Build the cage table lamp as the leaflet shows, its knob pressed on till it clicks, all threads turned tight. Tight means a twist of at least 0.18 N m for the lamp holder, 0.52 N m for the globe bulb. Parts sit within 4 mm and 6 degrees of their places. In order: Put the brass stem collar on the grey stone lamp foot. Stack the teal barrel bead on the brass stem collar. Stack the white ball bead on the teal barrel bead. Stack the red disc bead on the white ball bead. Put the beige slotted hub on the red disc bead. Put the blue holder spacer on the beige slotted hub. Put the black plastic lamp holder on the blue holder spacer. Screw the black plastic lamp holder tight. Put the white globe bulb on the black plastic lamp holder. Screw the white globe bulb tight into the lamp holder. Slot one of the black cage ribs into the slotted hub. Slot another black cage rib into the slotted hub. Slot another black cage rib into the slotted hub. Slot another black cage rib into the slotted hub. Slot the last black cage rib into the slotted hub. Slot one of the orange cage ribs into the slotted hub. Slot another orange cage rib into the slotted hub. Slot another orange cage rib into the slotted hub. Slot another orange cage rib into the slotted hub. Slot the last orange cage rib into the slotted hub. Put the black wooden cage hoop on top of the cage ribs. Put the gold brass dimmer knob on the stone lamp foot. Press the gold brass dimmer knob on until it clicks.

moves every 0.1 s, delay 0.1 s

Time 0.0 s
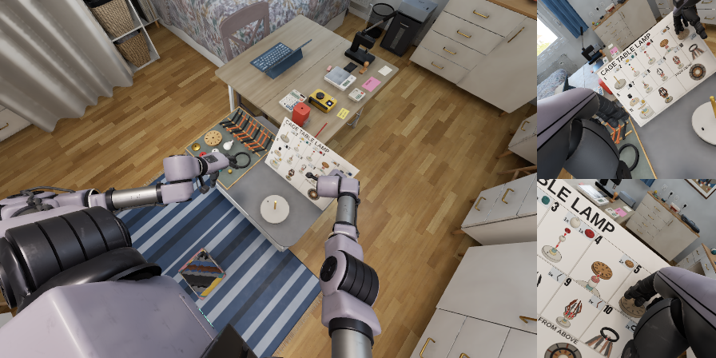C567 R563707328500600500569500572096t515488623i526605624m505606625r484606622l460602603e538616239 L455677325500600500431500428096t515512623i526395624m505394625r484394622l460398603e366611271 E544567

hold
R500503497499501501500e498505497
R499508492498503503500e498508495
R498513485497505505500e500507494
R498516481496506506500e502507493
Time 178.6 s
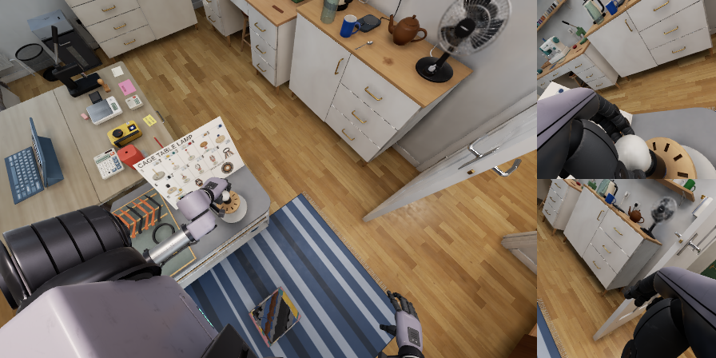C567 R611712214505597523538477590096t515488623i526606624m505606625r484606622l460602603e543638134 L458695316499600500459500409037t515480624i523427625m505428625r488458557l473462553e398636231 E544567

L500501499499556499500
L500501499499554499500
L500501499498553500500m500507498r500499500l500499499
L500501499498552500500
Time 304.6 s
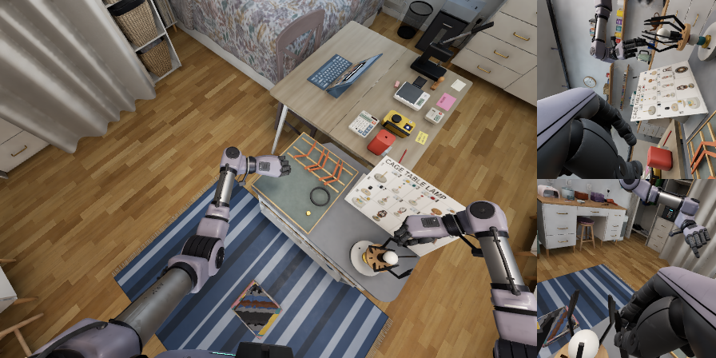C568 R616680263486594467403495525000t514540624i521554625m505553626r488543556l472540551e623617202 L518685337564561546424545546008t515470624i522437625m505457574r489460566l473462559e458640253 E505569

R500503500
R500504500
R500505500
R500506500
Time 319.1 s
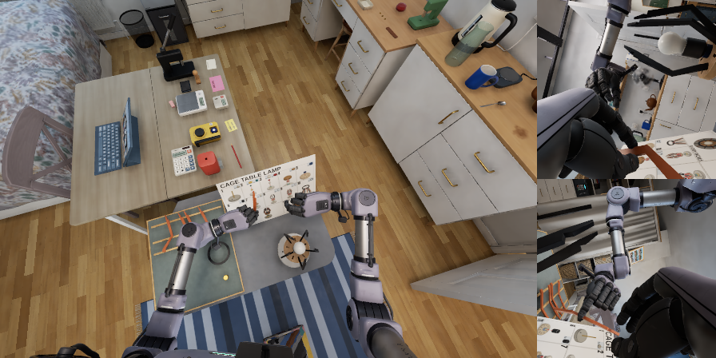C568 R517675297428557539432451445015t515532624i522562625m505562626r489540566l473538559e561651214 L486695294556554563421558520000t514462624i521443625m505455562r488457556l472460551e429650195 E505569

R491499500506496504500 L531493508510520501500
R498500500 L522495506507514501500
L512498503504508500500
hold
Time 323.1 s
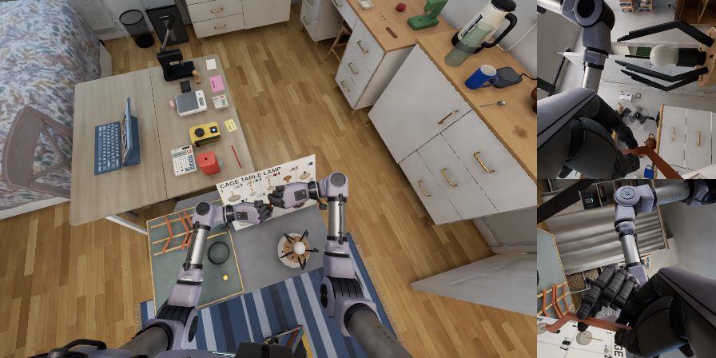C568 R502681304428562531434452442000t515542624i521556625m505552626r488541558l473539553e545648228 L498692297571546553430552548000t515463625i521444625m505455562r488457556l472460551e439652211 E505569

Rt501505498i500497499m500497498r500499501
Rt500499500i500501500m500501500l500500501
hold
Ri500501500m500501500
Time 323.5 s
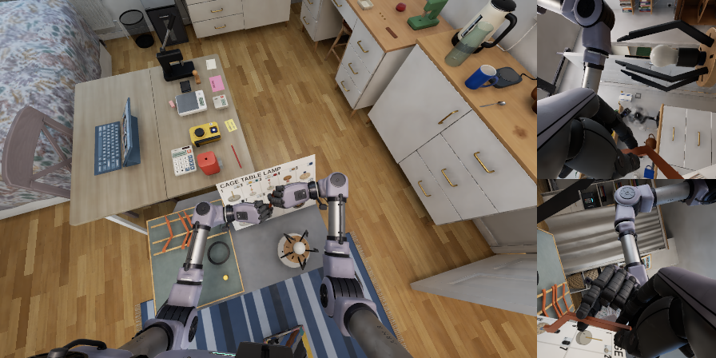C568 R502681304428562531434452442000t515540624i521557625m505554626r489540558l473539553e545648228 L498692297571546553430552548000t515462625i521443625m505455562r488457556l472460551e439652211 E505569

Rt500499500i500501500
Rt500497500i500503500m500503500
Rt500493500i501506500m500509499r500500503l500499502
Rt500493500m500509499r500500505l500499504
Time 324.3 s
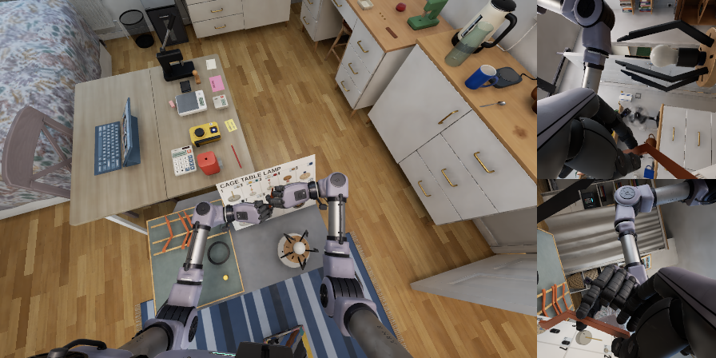C568 R502681304428562531434452442016t515532624i522563625m505563625r489540564l473538558e545648228 L498692297571546553430552548000t516463625i521443625m505455562r488457556l472460551e439652211 E505569

hold
Rr500500501
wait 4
R503497499 Lt503487495
R505495498
R506495497
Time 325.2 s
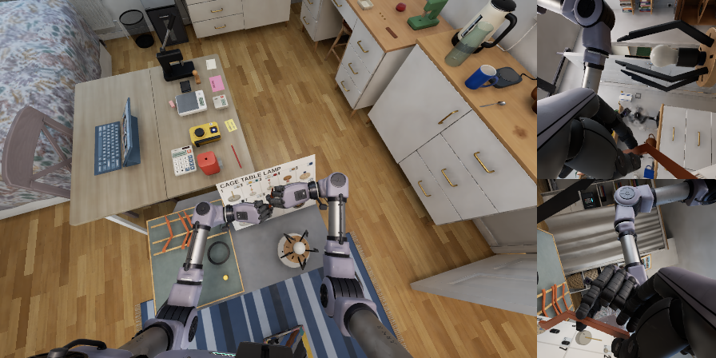C568 R503680304428562531434452442015t515532624i522562625m505562625r489540566l473538559e545648228 L498692297571546553430552548000t516463625i521443625m505455562r488457556l472460551e439652211 E505569

R505496498
R503498499
hold
hold
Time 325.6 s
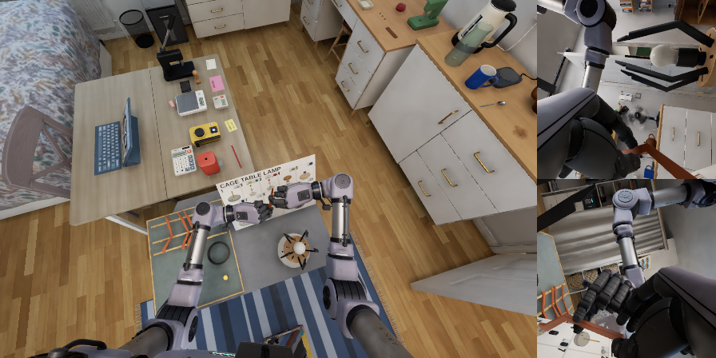C568 R505679303428562531434452442015t515532624i522562625m505562625r489540566l473538559e547649227 L498692297571546553430552548000t516463624i521443625m505455562r488457556l472460551e439652211 E505569

R496503501500501499500
R493506502500502499500
R493505502499502499500
R496504502t500501500i500498500m500498500
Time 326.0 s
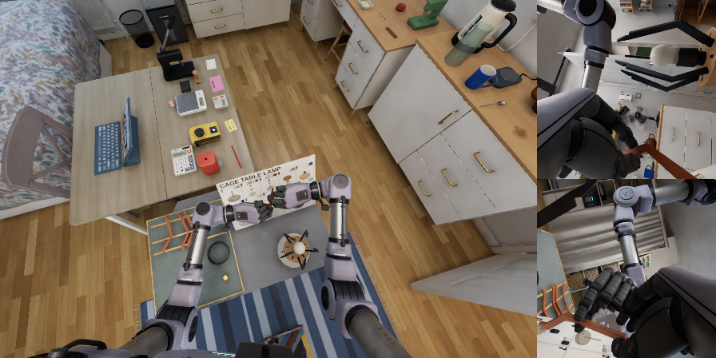C568 R503680304429562532433453443015t515532624i522562625m505562625r489540566l473538559e545649227 L498692297571546553430552548000t516463624i521443625m505455562r488457556l472460551e439652211 E505569

Rt500504500i500495500m500495500
Rt500504500i499495500m500495500
Rt500504500i499494500m500495500
Rt500504500i499494500m500495500
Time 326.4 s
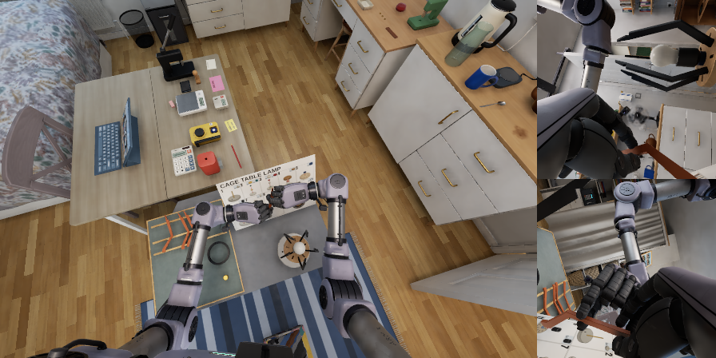C568 R502681304429563532432453444008t515535624i521558626m505558625r489540566l473538559e544649227 L498692297571546553430552548000t516463624i521443625m505455562r488457556l472460551e439652211 E505569

Rt500504500i499494500m500495500
Rt500501500i500498499m500497500
Rt501510496i500494497m500496497r500500499l500500499
Rt503521491i499490495m500492495r500500497l500500497
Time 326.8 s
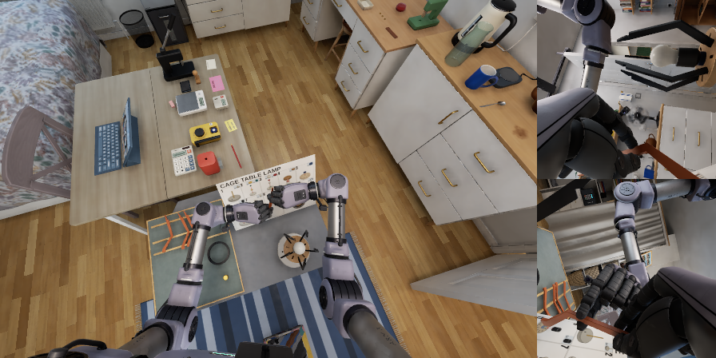C568 R502681304429563532432453444002t515536625i521554626m505554626r489540566l473538559e544649227 L498692297571546553430552548000t516463624i521443625m505455562r488457556l472460551e439652211 E505569

Rt504528487i499486494m500489493
Ri499486494r500500497
Ri499485494m500488494r500500497l500500498
Rl500500498
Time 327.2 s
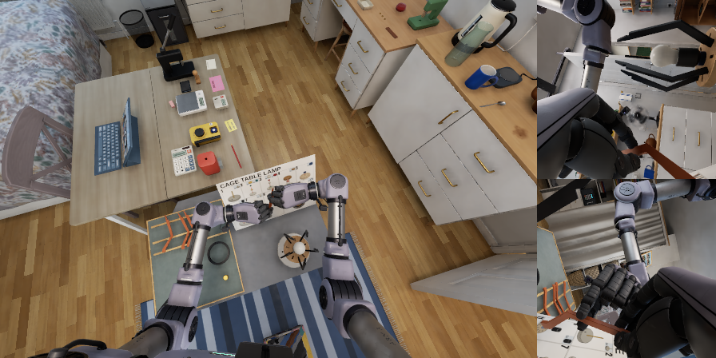C568 R502681304429563532432453444000t515539623i521553625m505553625r489540563l473538556e544649227 L498692297571546553430552548000t516463624i521443625m505455562r488457556l472460551e439652211 E505569

Rr500500497l500500498 Lt502487496
Ri499485493r500500497l500501498
hold
Rr500501498l500501498
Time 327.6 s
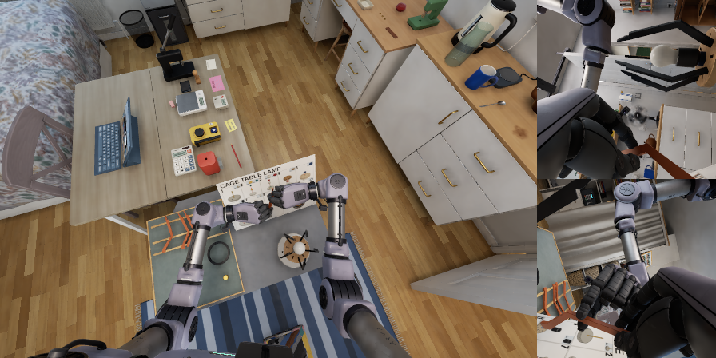C568 R502681304429563532432453444000t515539624i521553626m505553625r489540559l473538554e544649227 L498692297571546553430552548000t515463624i521444625m505455562r488457556l472460551e439652211 E505569

Lt502490497i499509497
Lt501497499i500503499
Rr500501499l500501499 Lt500501500i500499500
hold
Lt500501500i500499500
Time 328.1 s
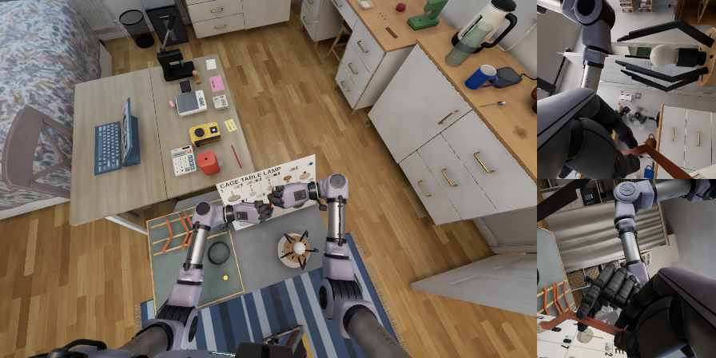C568 R502681304429563532432453444000t515539624i521553625m505553625r488541557l472539552e544649227 L498692297571546553430552548000t515464625i521443626m505455562r488457556l472460551e439652211 E505569

Rr500501499
Lt500503500i500497500
Lt500506500i500495500m500501503r500501503l500501502
Lm500501507r500502506l500501504
Li500498500m500501509r500503507l501502505
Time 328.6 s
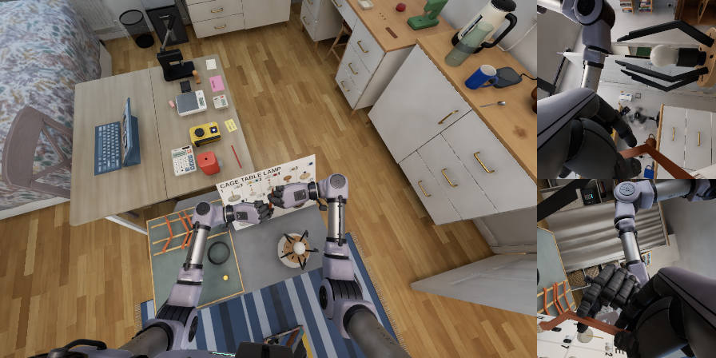C568 R502681304429563532432453444000t515539624i521553625m505553625r488543556l472540551e544649227 L498692297571546553430552548007t514469625i522438626m505456564r488458558l472461552e439652211 E505569

Lt501501500r500501505l500501505
Lm500500505r500500504l500501504
hold
Lr500500502
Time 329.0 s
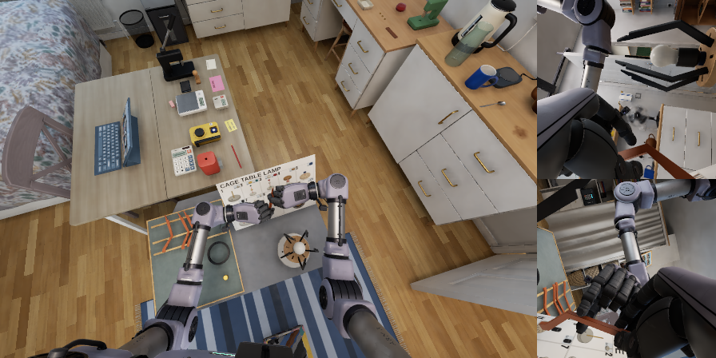C568 R502681304429563532432453444000t515539624i521553625m505553625r488543556l472540551e544649227 L498692297571546553430552548009t515471625i522437626m505457573r489460565l473462558e439652211 E505569

Ll500500501
hold
L499499499
L494495495
L486491490499500501500t500498500i500502500
L476491485496498502500t500493498i499506498l500500499
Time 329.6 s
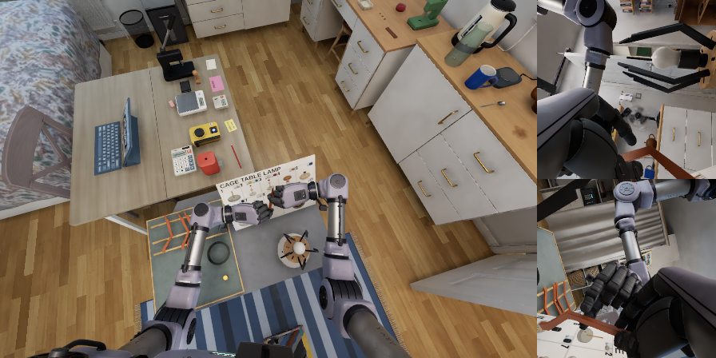C568 R502681304429563532432453444000t515539624i521553625m505553625r488543556l472540551e544649227 L496690296571547553430552548009t515471625i522437626m505457574r489460566l473462560e438652210 E505569

R501500499501500499500 L469493484493495504500t500498500i500501500l500500499
R510499495504499497500 L462501486487490506500l500500501
R521498489508498495500 L457510490482485508500l500500501
R532497484512496492500 L456518494481483509500
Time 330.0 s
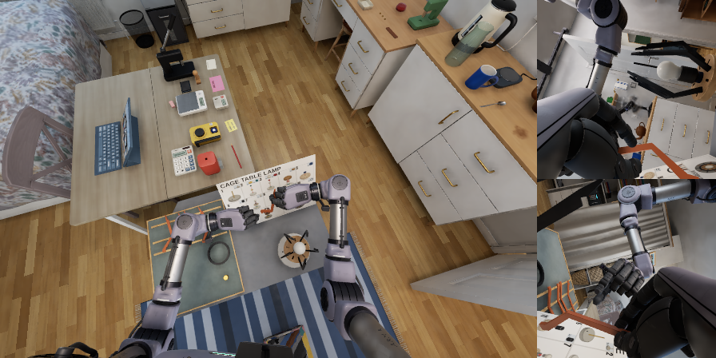C568 R505681303431564534431457441000t515539624i521553625m505553625r488543556l472540551e545649226 L481690289561560552421553532005t515468624i522439625m505457574r489460566l473462560e426650200 E505569

R540496480514495490500 L456522496482482509500
R544495477515494488500 L456525499483481508500
R545496474515494487500 L457527500484480508500
R544496471513495486500 L458529501486480508500
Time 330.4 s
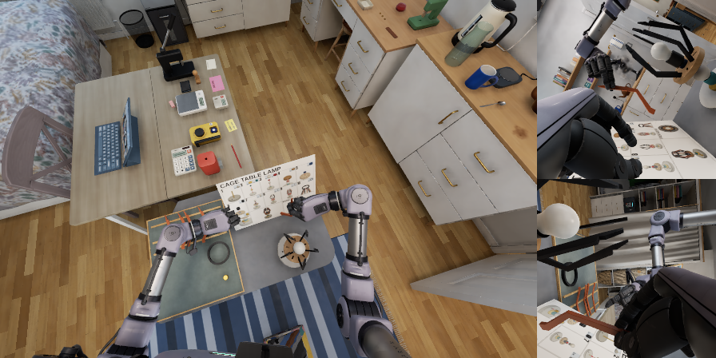C568 R523679294439566543431482430000t515539624i521553625m505553625r488543556l472540551e555651216 L462700288539579546411546496006t515468625i522439626m505457574r489460566l473462560e414646192 E505569

R541497468510496486500 L459530501487480507500
R536498464505497487500 L460532501488479507500
R533499460501498488500 L460533502489478508500
R527500456498500490500 L462535503490478509500
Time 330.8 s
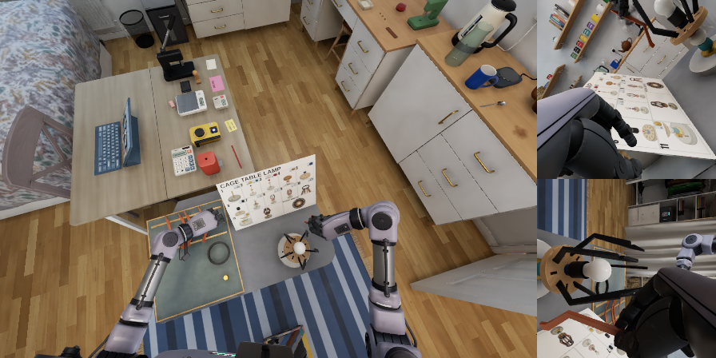C568 R540678279450572548434505425000t515539624i521553625m505553625r488543556l472540551e570650200 L443713288518591538414533461006t515468625i522439626m505457574r489460566l473462560e409644190 E505569

R520500453497502493500 L464536504491479509500
R513500450496502496500 L468536505492479508500
R506499449496502499500 L475536505493481508500
R498498453498502504500 L484531506496487506500
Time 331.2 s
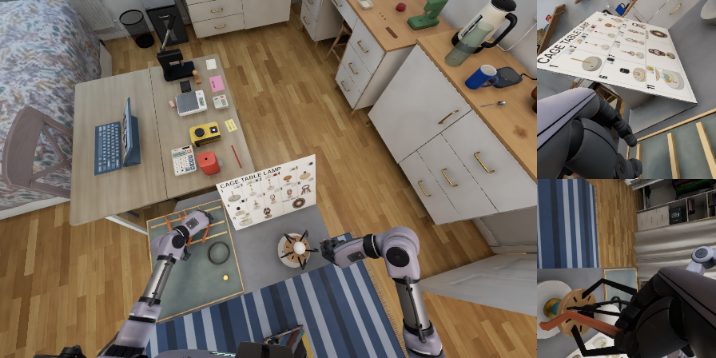C568 R548678259459579546433508426000t515539624i521553625m505553625r488543556l472540551e587641180 L428728290498596528427517433006t515468625i522439626m505457574r489460566l473462560e413645191 E505569

R492498460500501508500 L492525505498493504500
R490498469501500509500 L496515503
R492498480501500508500 L499505501500499502500
R495499490
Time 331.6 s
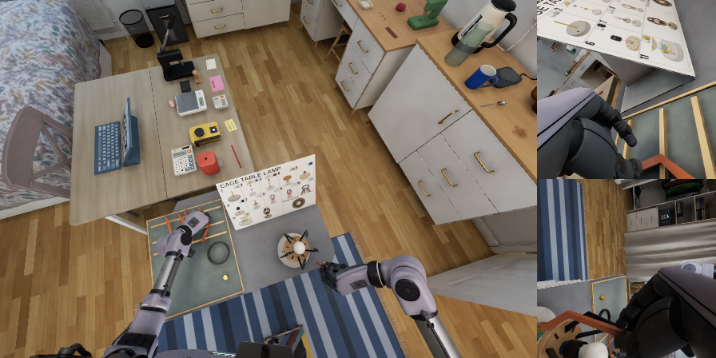C568 R545677243452574546431501427000t515539624i521553625m505553625r488543556l472540551e601625165 L424737291491597524433512427006t515468625i522439626m505457574r489460566l473462560e418648197 E505569

hold
hold
hold
R496501505 L499507500
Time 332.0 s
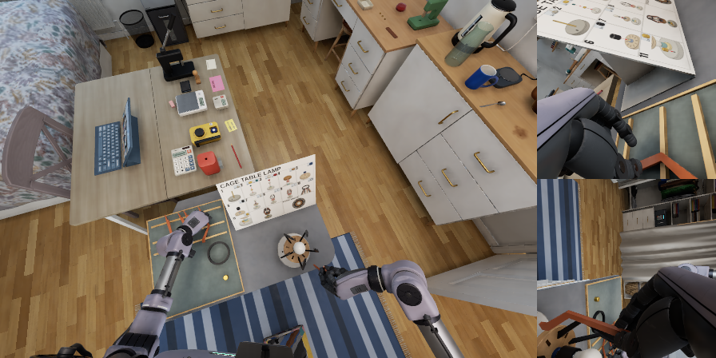C568 R544677241450573547431499427000t515539624i521553625m505553625r488543556l472540551e603622163 L424737291490596525433512426006t515468625i522439626m505457574r489460566l473462560e418648196 E505569

R491502511500499501500 L498513500500499499500
R486502515 L496514501
R485502517500498501500 L497513502500500500500
R485503516 L499511502
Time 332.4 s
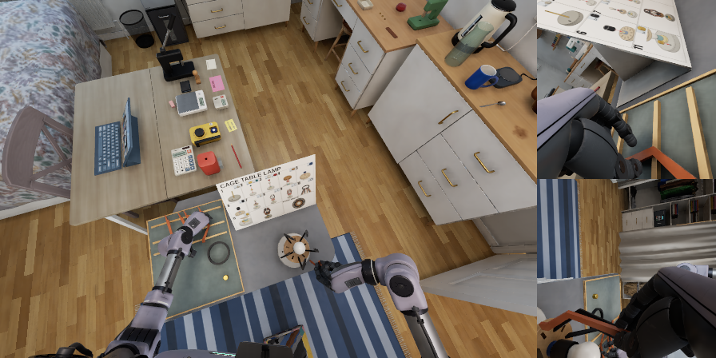C568 R540677246448572546432499426000t515539624i521553625m505553625r488543556l472540551e594630164 L423742292491596525434512426006t515468625i522439626m505457574r489460566l473462560e418649199 E505569

R488504514499499501500 L499508503t500497500i500502500
R493506509 L500505501t500494500i500505500
R497507504 Lt500494500
R499505500 Lt500494500i500505500
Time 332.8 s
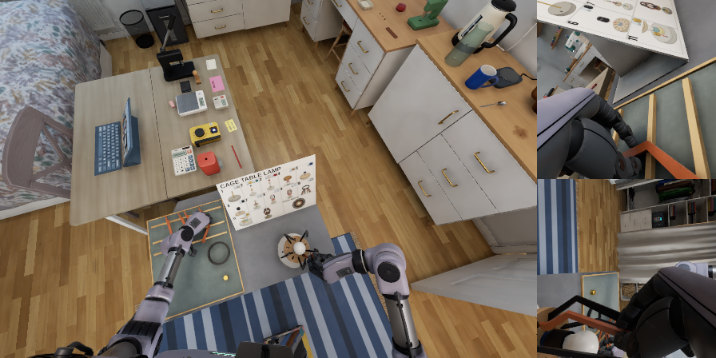C568 R535680251447572545433497425000t515539624i521553625m505553625r488543556l472540551e579641170 L423745292490596525434512426001t515465625i521441626m505457574r489460566l473462560e419649202 E505569

Lt501495498i500505498
Lt502485494i499516493m500500498r500500498l500500498
Lt503475489i498524487m500500497r500500497
Lt504472487i498526486m500500497l500500497
